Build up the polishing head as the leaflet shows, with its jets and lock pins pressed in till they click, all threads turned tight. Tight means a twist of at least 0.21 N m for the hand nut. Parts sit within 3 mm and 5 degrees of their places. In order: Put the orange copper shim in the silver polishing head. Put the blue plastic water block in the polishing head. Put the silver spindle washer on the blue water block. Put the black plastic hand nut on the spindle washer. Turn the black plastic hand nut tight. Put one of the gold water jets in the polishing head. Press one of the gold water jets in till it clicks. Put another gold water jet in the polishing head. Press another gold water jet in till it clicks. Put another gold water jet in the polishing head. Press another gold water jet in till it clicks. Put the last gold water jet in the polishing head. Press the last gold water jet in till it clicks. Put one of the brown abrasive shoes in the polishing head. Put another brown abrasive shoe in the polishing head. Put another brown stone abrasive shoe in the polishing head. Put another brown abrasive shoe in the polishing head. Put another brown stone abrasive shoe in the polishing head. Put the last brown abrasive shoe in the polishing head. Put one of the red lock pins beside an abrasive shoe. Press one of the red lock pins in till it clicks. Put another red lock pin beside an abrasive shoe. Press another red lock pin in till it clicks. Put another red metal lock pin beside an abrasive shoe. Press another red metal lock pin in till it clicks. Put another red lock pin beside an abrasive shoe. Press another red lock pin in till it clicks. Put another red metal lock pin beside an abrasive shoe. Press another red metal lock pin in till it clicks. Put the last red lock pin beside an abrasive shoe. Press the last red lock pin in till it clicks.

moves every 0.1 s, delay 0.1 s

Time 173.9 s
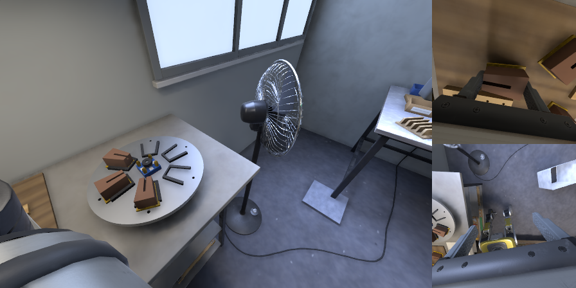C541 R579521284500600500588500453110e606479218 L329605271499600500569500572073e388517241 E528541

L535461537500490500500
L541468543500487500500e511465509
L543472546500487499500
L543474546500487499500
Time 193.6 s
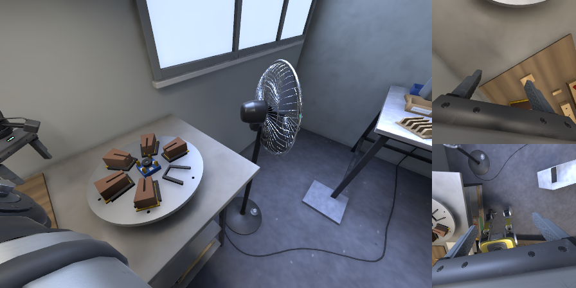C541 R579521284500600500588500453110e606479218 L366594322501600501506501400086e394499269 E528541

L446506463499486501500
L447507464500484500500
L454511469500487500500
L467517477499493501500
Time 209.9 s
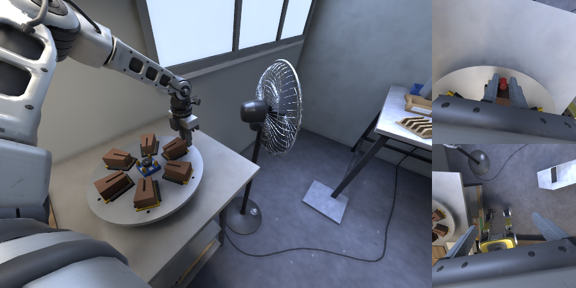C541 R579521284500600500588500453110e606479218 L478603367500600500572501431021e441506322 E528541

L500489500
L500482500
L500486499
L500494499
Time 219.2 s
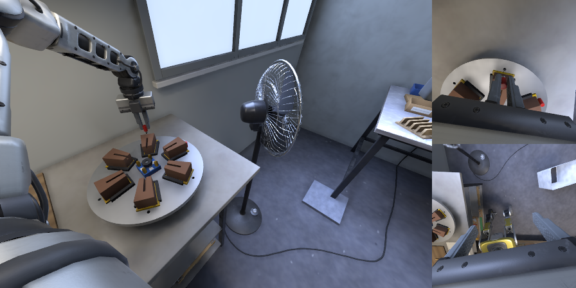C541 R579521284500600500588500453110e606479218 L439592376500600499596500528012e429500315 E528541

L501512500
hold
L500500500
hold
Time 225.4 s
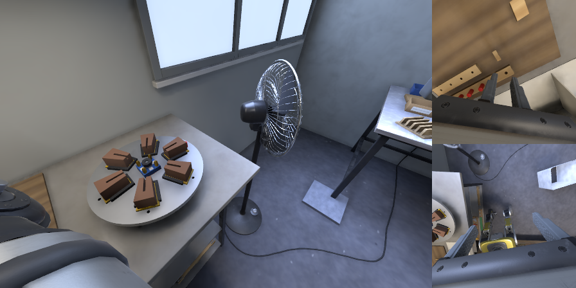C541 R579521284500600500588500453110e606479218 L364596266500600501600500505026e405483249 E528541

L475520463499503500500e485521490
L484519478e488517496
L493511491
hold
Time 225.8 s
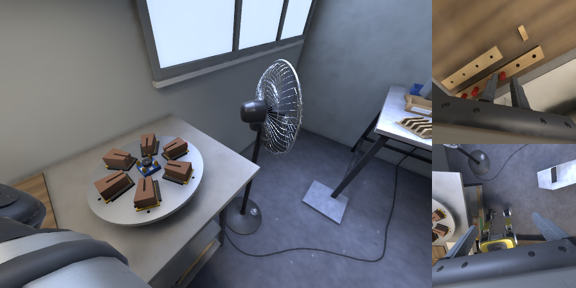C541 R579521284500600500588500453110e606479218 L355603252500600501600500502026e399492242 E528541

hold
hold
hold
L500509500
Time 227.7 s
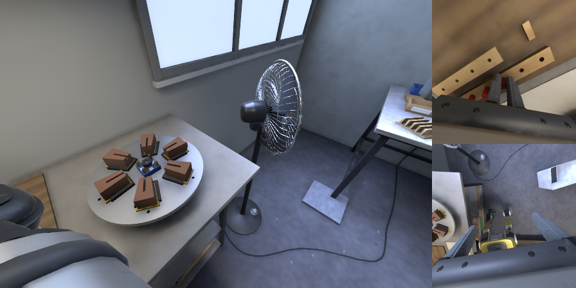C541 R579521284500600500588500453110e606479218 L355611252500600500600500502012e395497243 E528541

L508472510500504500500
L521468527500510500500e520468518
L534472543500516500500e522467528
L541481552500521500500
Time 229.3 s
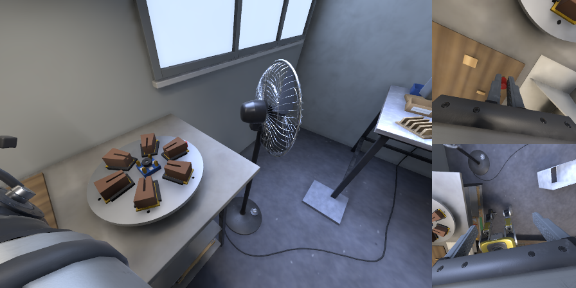C541 R579521284500600500588500453110e606479218 L388592294500600500584500446012e415475269 E528541

L505515517500517500500
L513511534500523500500
L522501550500525500500
L527490556500522500500
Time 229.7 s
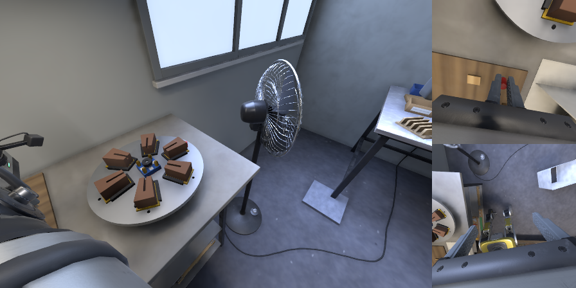C541 R579521284500600500588500453110e606479218 L392596305500600500567500426012e413478274 E528541

L529483557500518500500
L535480554501516499500
L542481548501516499500e505502511
L551484537501517500500e497505505
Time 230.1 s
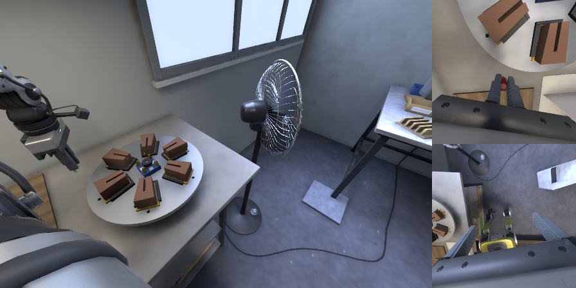C541 R579521284500600500588500453110e606479218 L409588331500600500541500409012e418479284 E528541

L558488526500517500500e492508504
L563492515500517499500e490511506
L566496505500517499500e489515509
L567499497501516499500e497512514
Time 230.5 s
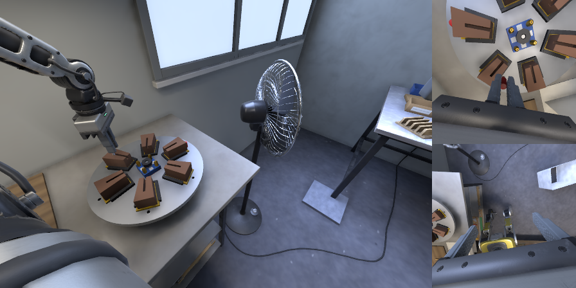C541 R579521284500600500588500453110e606479218 L436584339500600499516499401012e415483288 E528541

L567502491501515499500e505510520
L567503487500514499500e512508525
L566504486500514499500e517509528
L565505485500514500500e523511531
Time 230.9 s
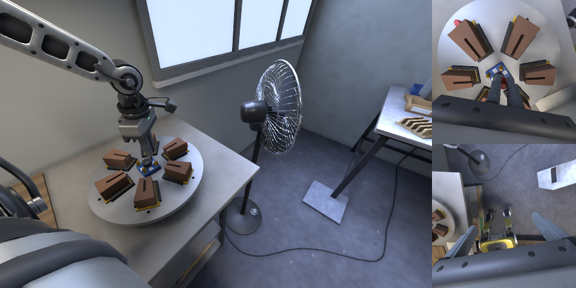C541 R579521284500600500588500453110e606479218 L461585335499600500497500400012e418486295 E528541

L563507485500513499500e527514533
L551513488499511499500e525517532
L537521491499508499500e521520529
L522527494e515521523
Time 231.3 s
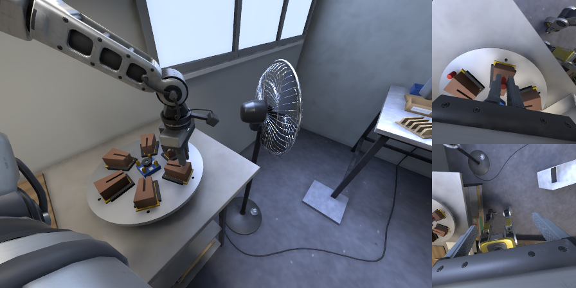C541 R579521284500600500588500453110e606479218 L485589329499600500479500402012e429491309 E528541

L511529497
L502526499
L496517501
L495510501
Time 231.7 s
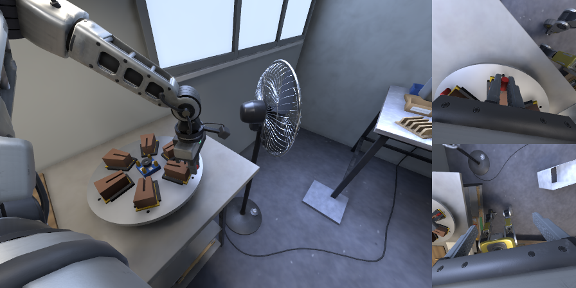C541 R579521284500600500588500453110e606479218 L491596328500600500477500403013e435497316 E528541

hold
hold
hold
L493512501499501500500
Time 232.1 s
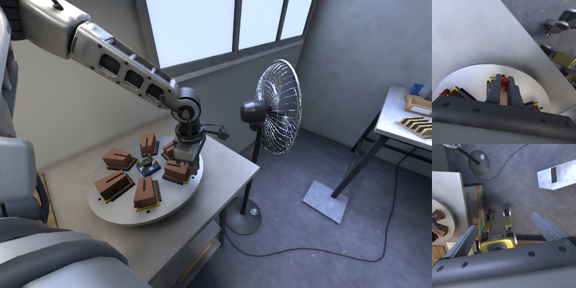C541 R579521284500600500588500453110e606479218 L491597328500600501477501403013e435497316 E528541

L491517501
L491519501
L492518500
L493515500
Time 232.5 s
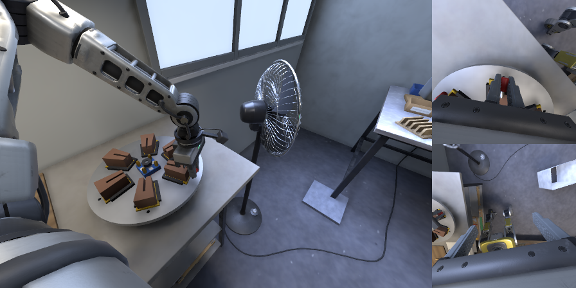C541 R579521284500600500588500453110e606479218 L490601329501600501476501403013e435499317 E528541

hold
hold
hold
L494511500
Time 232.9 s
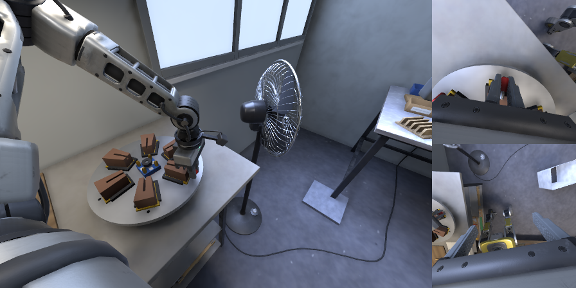C541 R579521284500600500588500453110e606479218 L490602329500600501476501403013e436499318 E528541

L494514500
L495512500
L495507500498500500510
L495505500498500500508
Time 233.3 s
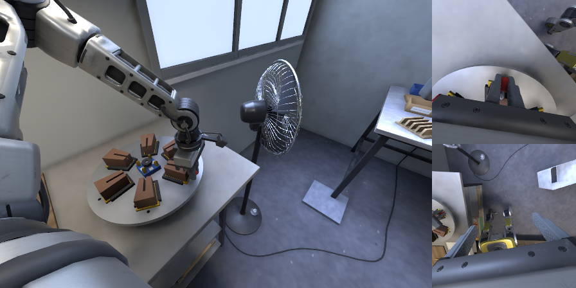C541 R579521284500600500588500453110e606479218 L490603329500600501476501403013e437500318 E528541

hold
L499501500500500500500
L500499499
L500490499
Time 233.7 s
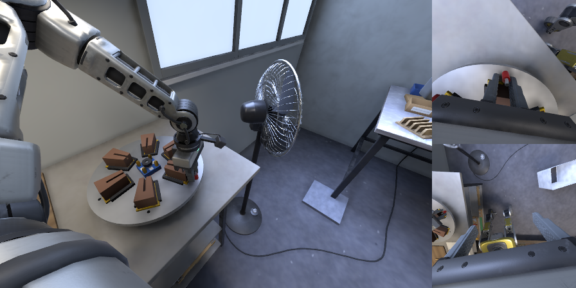C541 R579521284500600500588500453110e606479218 L489604328500600500476499403021e436501318 E528541

L499482500
L500486500
L500494500
hold
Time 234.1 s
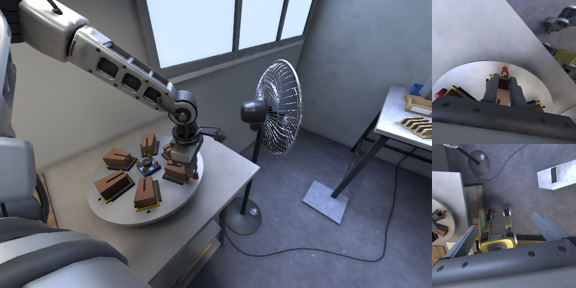C541 R579521284500600500588500453110e606479218 L489599328500600500476500403021e434498316 E528541

hold
L500501500500500500479
hold
hold
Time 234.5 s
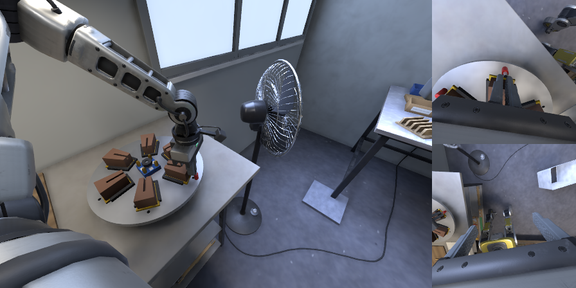C541 R579521284500600500588500453110e606479218 L489599328500600499476499403000e434498316 E528541

hold
L500501500
L500506500
L500512500
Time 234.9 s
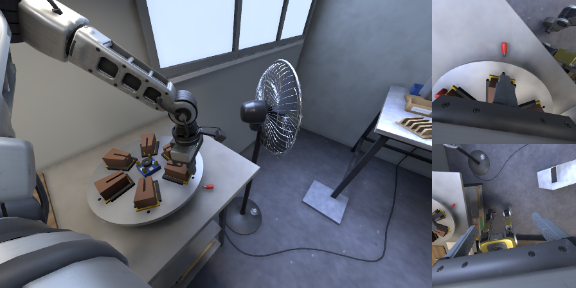C541 R579521284500600500588500453110e606479218 L489600328500600500476499403000e435498316 E528541

L500515500
L500514500
L500508500
hold
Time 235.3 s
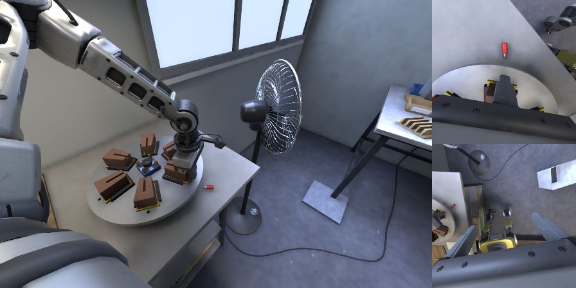C541 R579521284500600500588500453110e606479218 L489605328500600500475500403000e437500318 E528541

hold
hold
L499491500
L499478500
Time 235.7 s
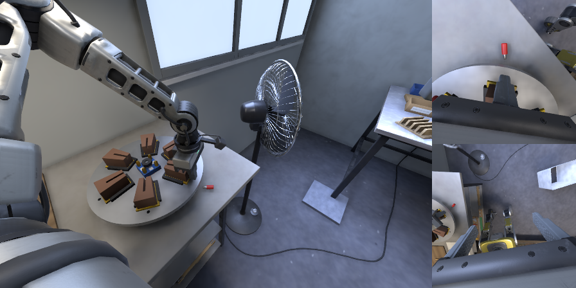C541 R579521284500600500588500453110e606479218 L489605328500600499476499403000e437501318 E528541

L497461501
L494452502500497500510
L486461505500482500509
L476476508500467501508
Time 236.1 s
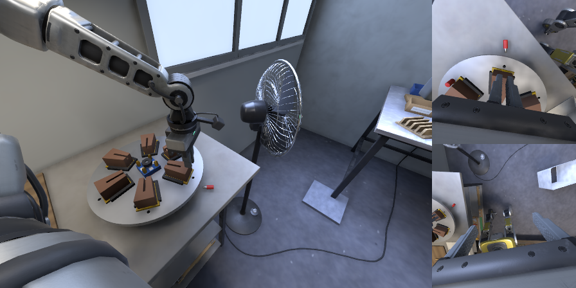C541 R579521284500600500588500453110e606479218 L487588329500600500481500402010e430495312 E528541

L470486510500456501500
L468491511500451500513
L470495510500450500500
L473499509500453501500e486500487
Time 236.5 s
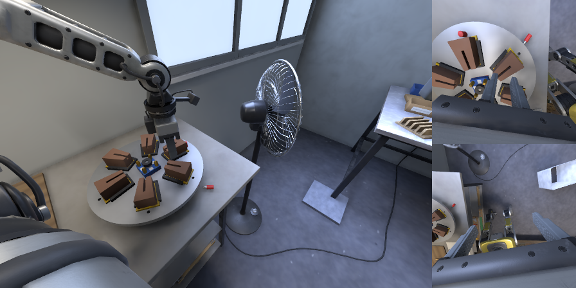C541 R579521284500600500588500453110e606479218 L472582334501600500554499416026e417493301 E528541

L477507508500468501500e490503493
L482512506500484501500
L490510503500494500500
hold
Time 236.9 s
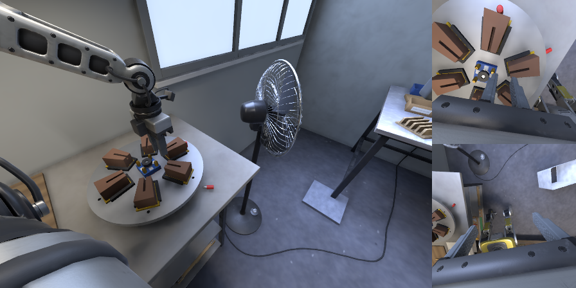C541 R579521284500600500588500453110e606479218 L465585336500600499578499438026e414495299 E528541

L500501500
hold
hold
B500500501
B500500510
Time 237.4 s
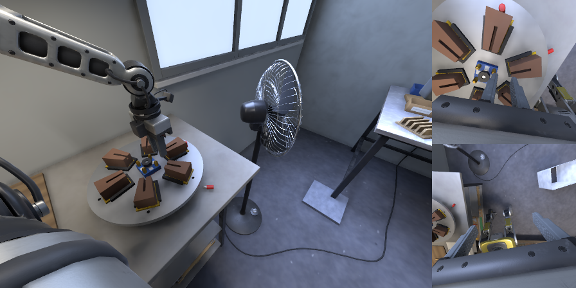C541 R579521284500600500588500453110e606479218 L464585336500600500578500438026e414495300 E528541

B500500526
R499500501 B500500543
L498500500500499500500 B500500555
B500500562
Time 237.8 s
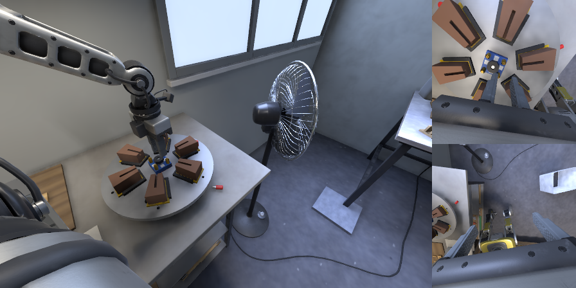C541 R579521284500600500588500453110e606479218 L464585336500600500579500438026e413495299 E528541

B500500563
B500500558
R500500500 B500500547
B500500532
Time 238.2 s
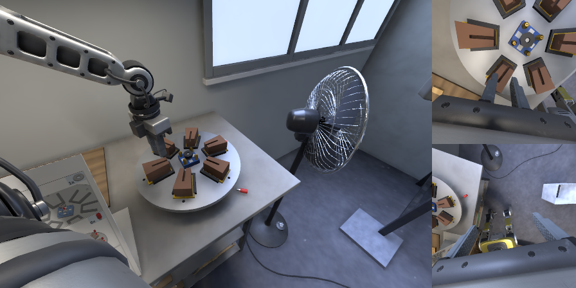C541 R579521284500600500588500453110e606479216 L464585336500600500579500438026e415495301 E528541

L501500500 B500500514
R501500499 L502500500
hold
hold
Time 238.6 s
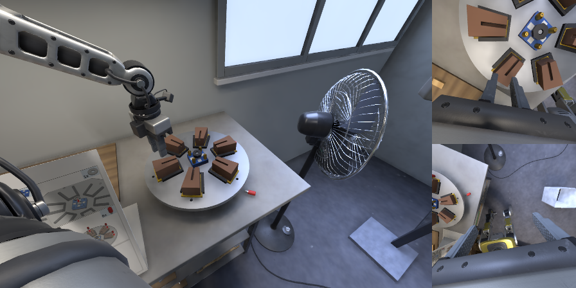C541 R579521284500600500588500453110e606479218 L465585336500600500579500438026e413495299 E528541

hold
R495510504498505502493
R490522509496511505476
R483537515493518508500
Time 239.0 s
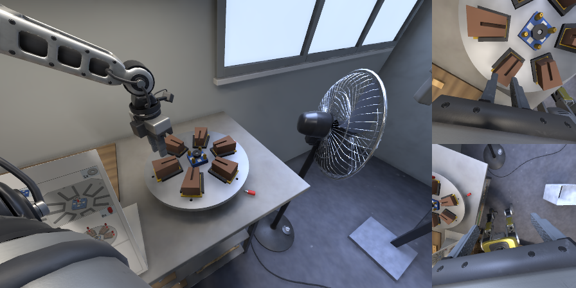C541 R577525286496600497584502446086e606480221 L465585336500600500579500438026e414495300 E528541

R478549520490524510482e497510530
R475556522489527512500e497513534
R474557523489529512485e499519535
R474558524490528513500e501524534
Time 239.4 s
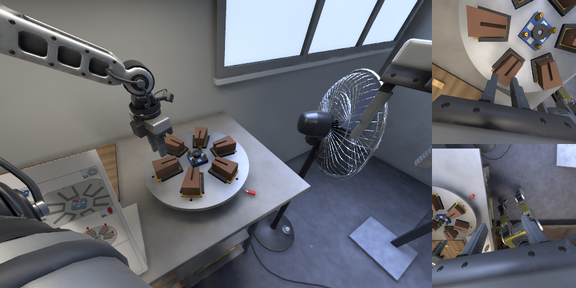C541 R567548295477596486556502418053e605486235 L465585336500600500579500438026e414495300 E528541

R474559524492527513493
R475559524496526514500
R476559525499525514493
R477558526500524514500e507538520
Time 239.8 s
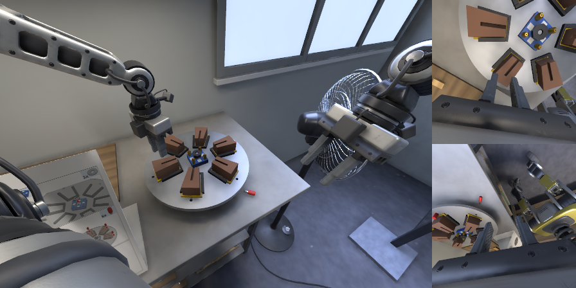C541 R557571304456589490525502403039e606496245 L465585336500600500579500438026e414495300 E528541

R477558526500524514493e505541519
R478559525500523514500e505546517
R480557524501522514496e504549514
R484548521501519512500
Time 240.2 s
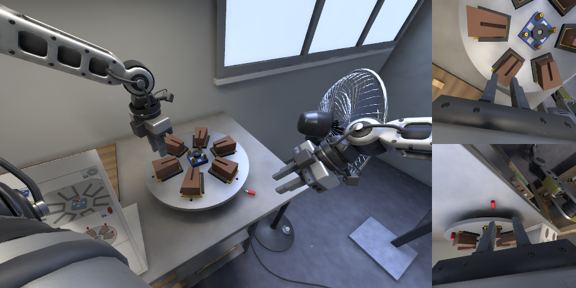C541 R547597315438578508490501401028e609514254 L465585336500600500579500438026e414495300 E528541

R488536516501515508500
R494520509501508504500
hold
hold
